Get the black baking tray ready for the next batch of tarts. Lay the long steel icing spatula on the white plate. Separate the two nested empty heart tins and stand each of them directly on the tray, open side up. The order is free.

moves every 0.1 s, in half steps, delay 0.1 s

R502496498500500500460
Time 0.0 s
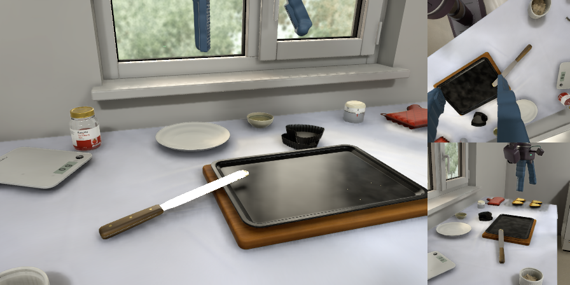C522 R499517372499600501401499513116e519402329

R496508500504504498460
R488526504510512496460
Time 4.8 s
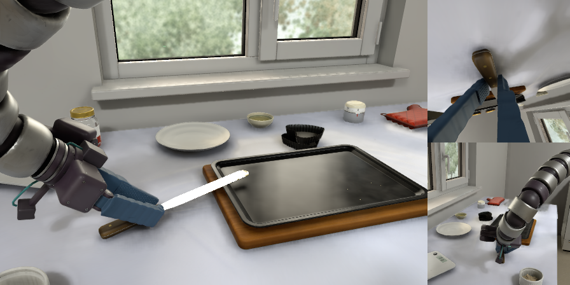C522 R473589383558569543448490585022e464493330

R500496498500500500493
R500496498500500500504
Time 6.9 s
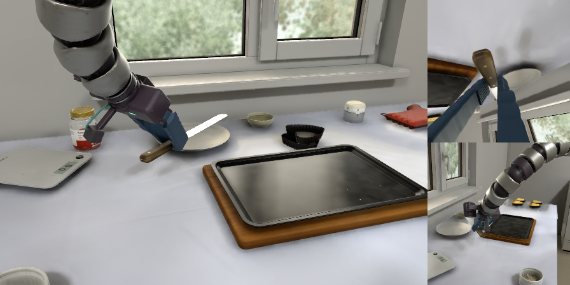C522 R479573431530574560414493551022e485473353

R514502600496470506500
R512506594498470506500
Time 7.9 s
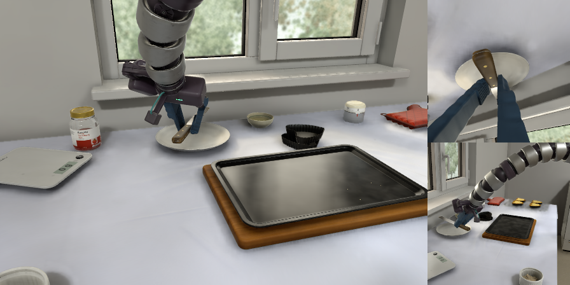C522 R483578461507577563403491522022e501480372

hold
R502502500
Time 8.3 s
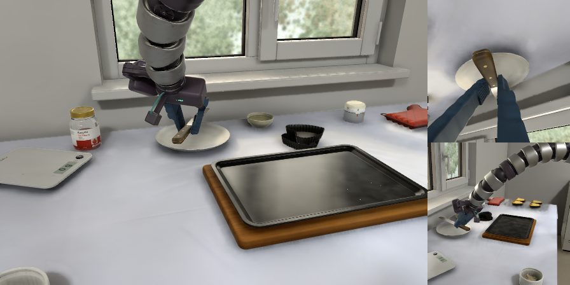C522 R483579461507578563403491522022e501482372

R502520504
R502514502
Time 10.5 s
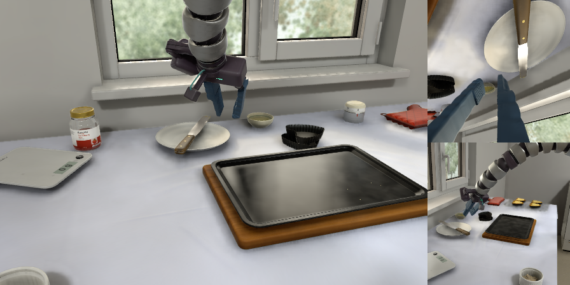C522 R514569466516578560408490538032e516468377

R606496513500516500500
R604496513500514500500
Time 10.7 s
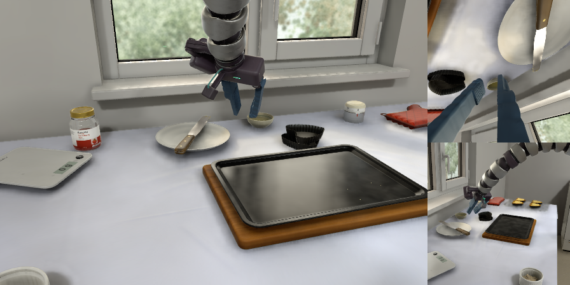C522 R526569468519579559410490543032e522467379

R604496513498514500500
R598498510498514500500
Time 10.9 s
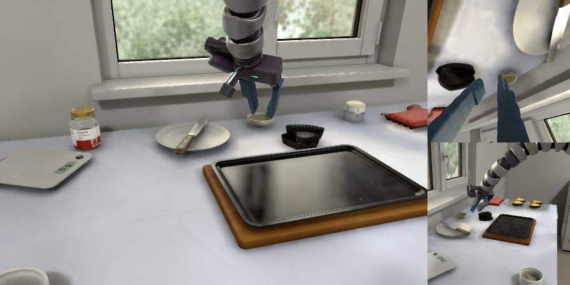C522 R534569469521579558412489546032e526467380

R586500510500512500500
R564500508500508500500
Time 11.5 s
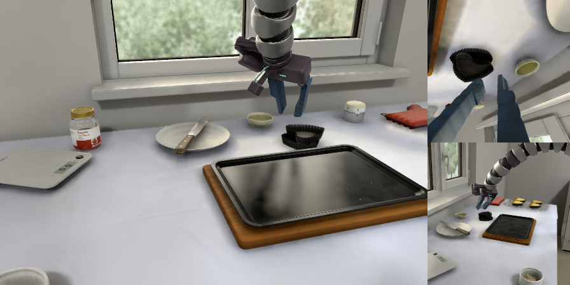C522 R551570471526579555416490554032e537468384

R502496498
hold
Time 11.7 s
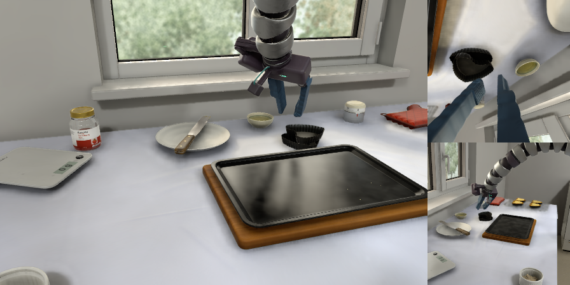C522 R552570471526579556416490554032e537468384

hold
hold
R502498502500500500540
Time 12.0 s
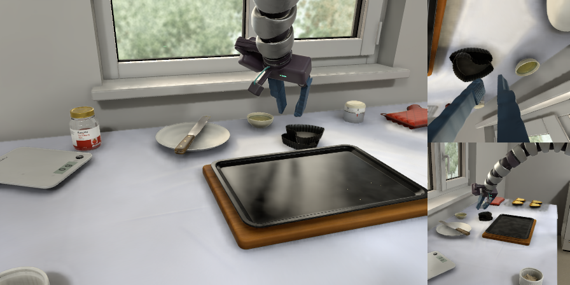C522 R552570471526579556416490554032e537468384

R504500506500500500540
R506504508500500500540
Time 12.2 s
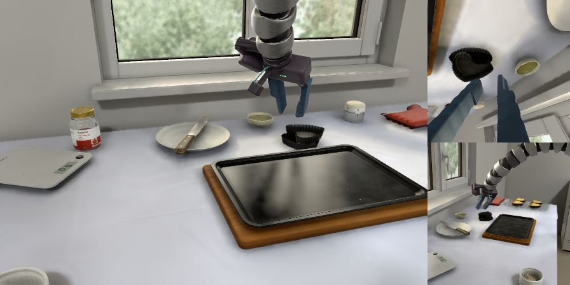C522 R552570472526579555416490554052e537468384

R508506508500500500540
R506512508500500500540
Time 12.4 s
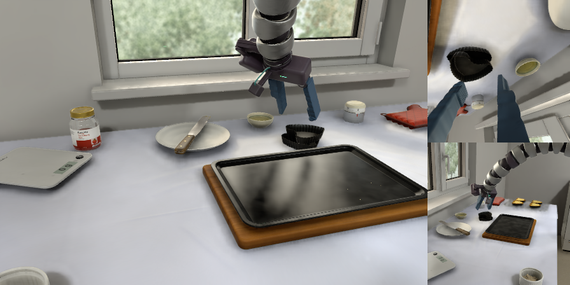C522 R553571474526579555416490554093e538470385

R506518506500500500523
R506522506
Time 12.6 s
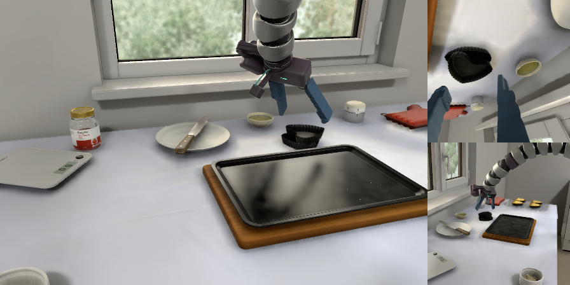C522 R553573475526579555416490554116e538472386

R506526506
R506528502
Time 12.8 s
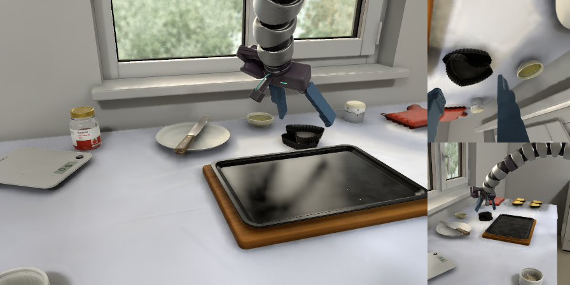C522 R553577475526580555416491554116e539476387

R506528500
R506526496
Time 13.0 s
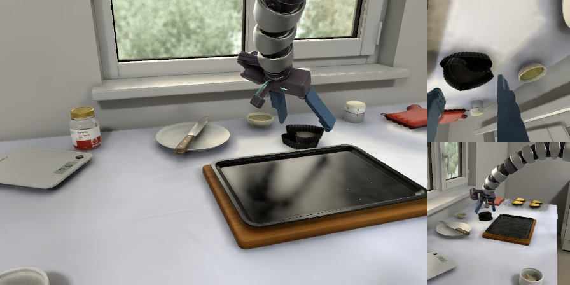C522 R554580476526579555416490554116e539479387

R508522494
R506510494
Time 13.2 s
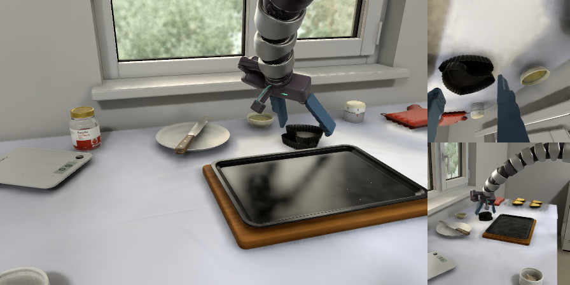C522 R555583476526579555416491554116e540481388

hold
hold
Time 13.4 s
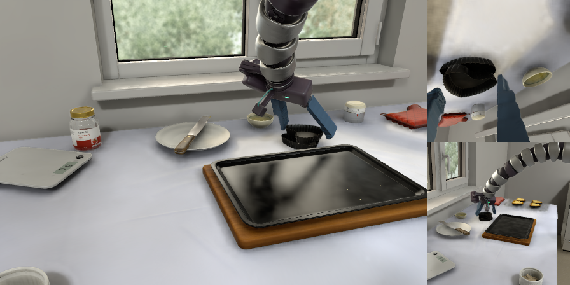C522 R555583475526579555416490554116e540482387

R500498498500500500478
hold
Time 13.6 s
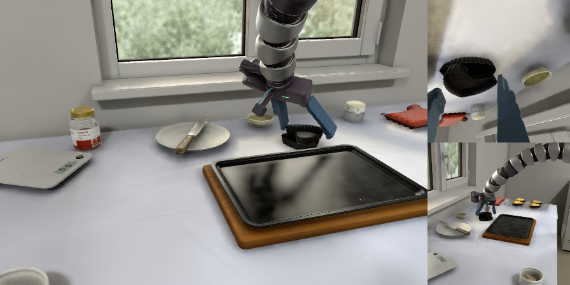C522 R555583475526579555416490554115e540482388

hold
R500496496
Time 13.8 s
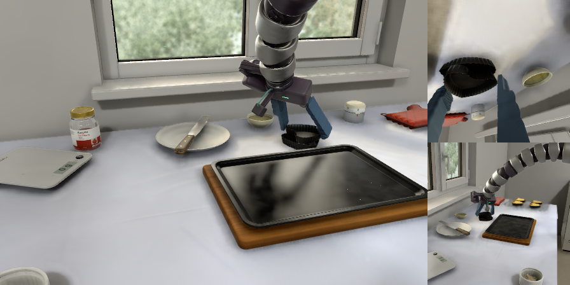C522 R555583475526579555416491554100e540482388

hold
R500496498
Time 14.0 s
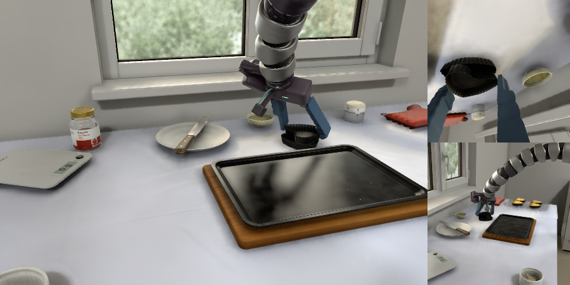C522 R555583475526579555416491554100e540482387

R500496498500500500494
hold
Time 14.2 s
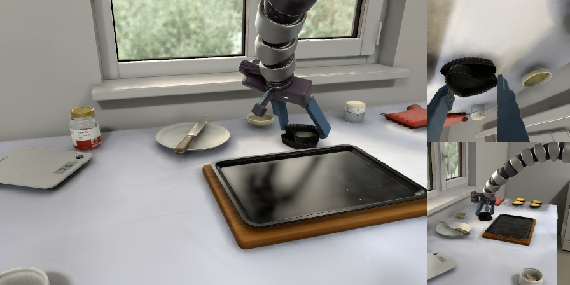C522 R555583475526579555416491554100e540482387

hold
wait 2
R502478496
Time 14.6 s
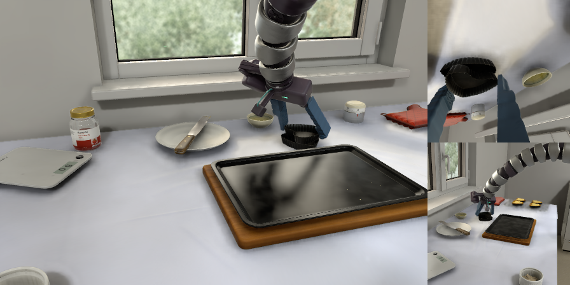C522 R555583475526579555416491554100e540482387

R502460488500502500500
R505456460500504500500
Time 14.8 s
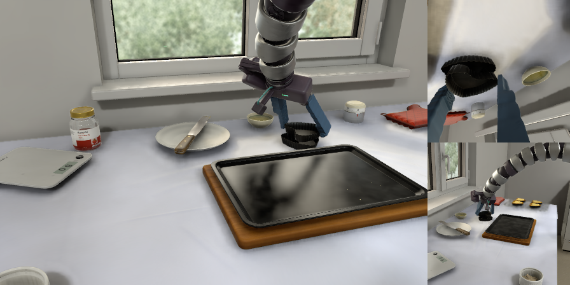C522 R555580474527579555416491554100e539478387

R506462434500506500500
R508476410498508500500
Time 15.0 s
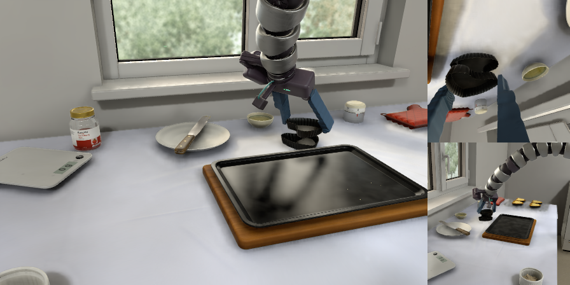C522 R555577470527579556417490555100e539474385

R512486400498510500500
R512494400496510500500
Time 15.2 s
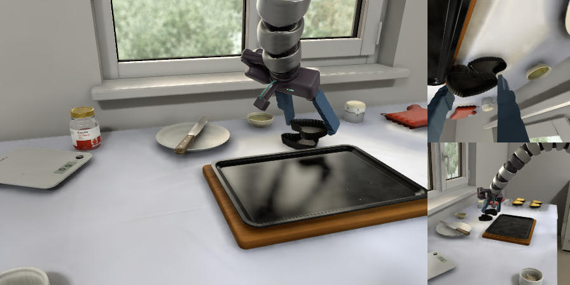C522 R556575457529578555419490558100e535466377

R508494408496508500500
R506498412496508500500
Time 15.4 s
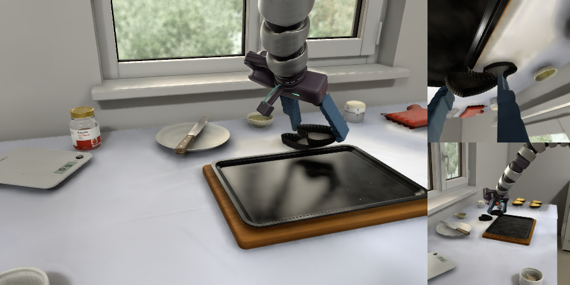C522 R557575447530578554421490560100e531464370

R510502418496508500500e465488463
R506508432498508500500
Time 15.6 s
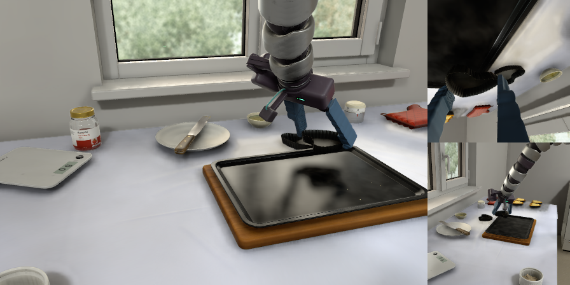C522 R558576438532579553422490562100e526464365

R505512442498508500500
R501520460
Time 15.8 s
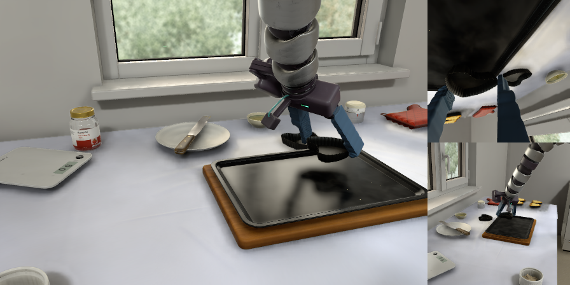C522 R559577431533579552424490564100e523465360

R501528472498502500500
R500526484
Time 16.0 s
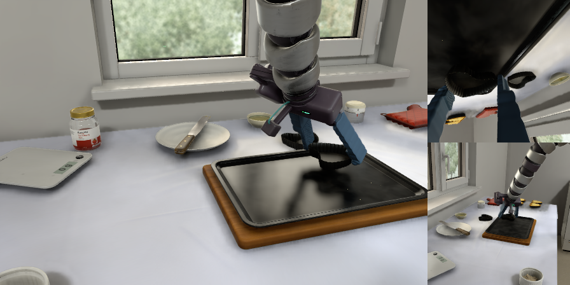C522 R558580429534579551424491565100e522468359

R500518492
R500506498
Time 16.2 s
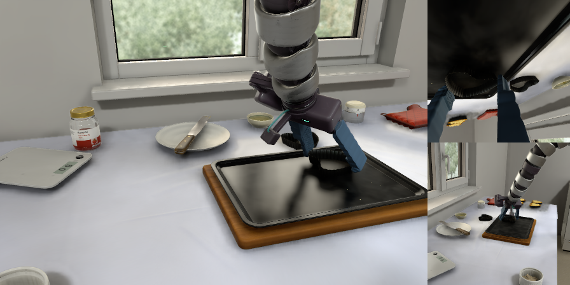C522 R558583428534579551424491565100e522470359

hold
hold
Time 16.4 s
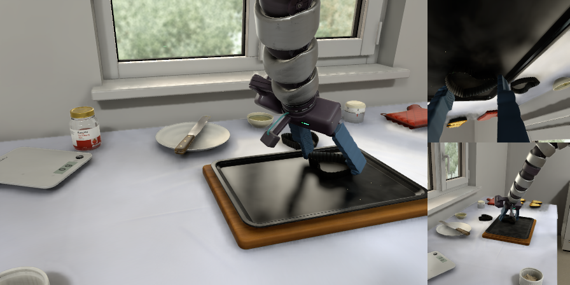C522 R558583428534579551424491565100e522470359

hold
hold
R502498498500500500516
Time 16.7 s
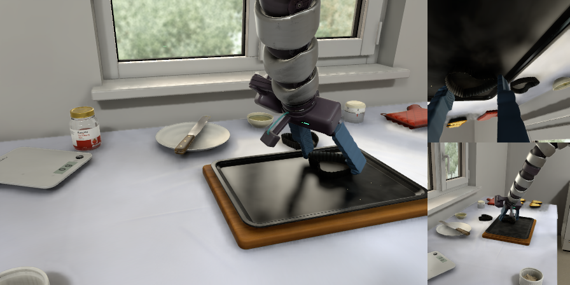C522 R558583428534579551424491565100e522470359

hold
hold
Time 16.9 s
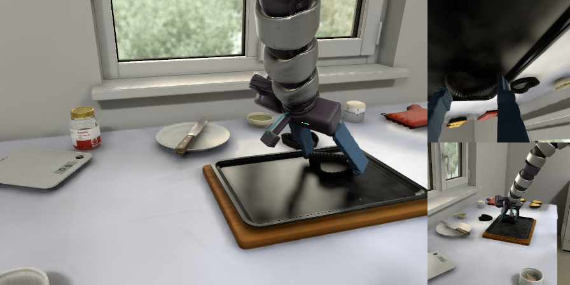C522 R558584428534579551424491565116e522470359

hold
R500486500
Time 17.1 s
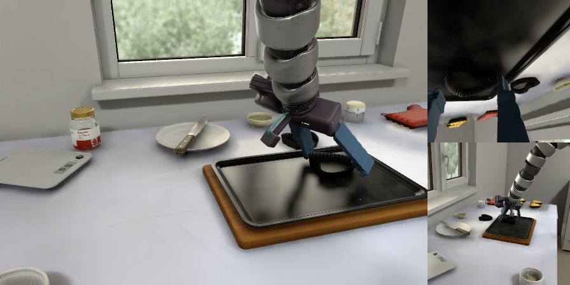C522 R558584428534579551424491565116e522470359

R498466504
R492454518502496500500
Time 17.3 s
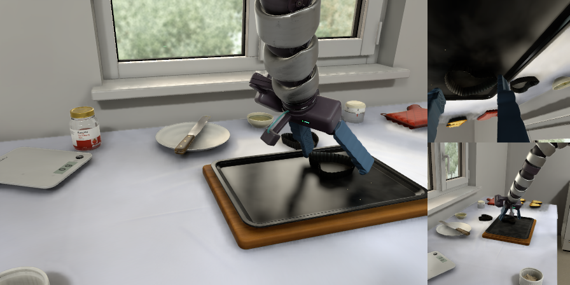C522 R558580428534579551424491565116e522467359

R487456540502486498500
R480468566502478498500
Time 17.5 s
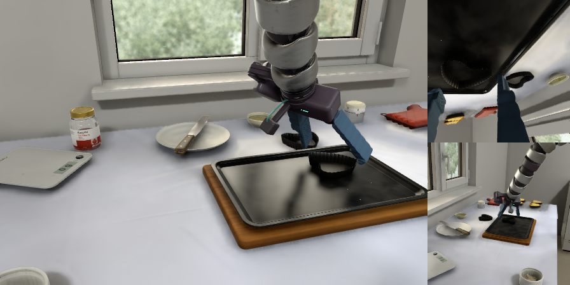C522 R557575433532579553421491561116e523464360

R472482587504472498500
R466492601506466500500
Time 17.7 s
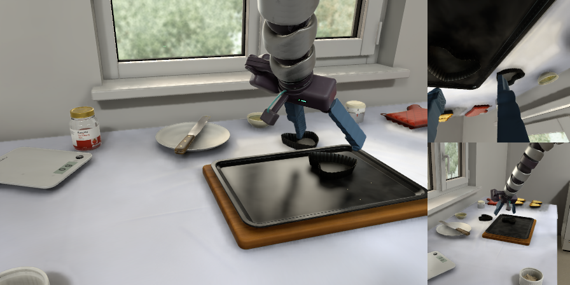C522 R554574442527578556415492553116e527463365

R465496603506464500500
R468500593508468500500
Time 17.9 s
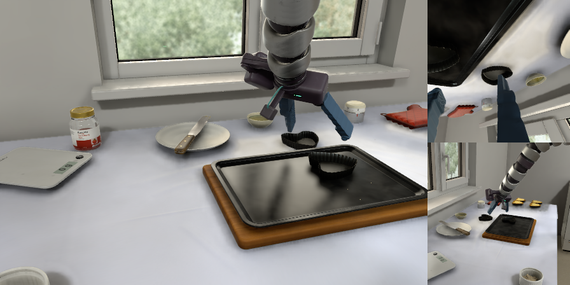C522 R550574453520577560409492541116e534465371

R474510575508472500500
R483506552508480500500
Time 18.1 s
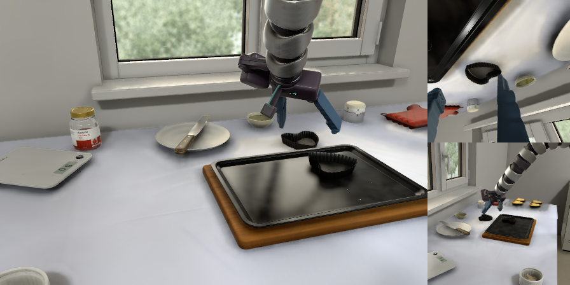C522 R548575462515576563406492532116e539469376

R493502522
hold
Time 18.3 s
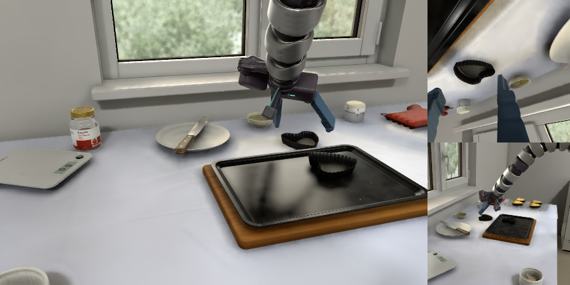C522 R547576465513575564405492529116e540471376

hold
hold
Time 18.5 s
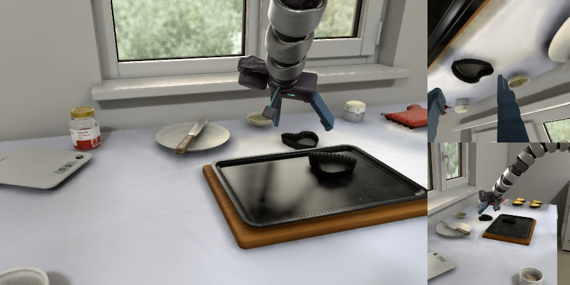C522 R547576465512575565404491528116e541471376

R502504510
R503512522
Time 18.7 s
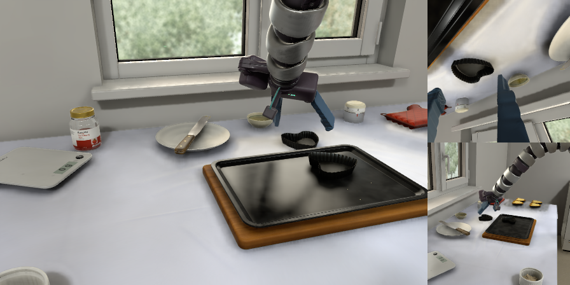C522 R547576466512575565404491528116e542472377

R506526520
R506536512
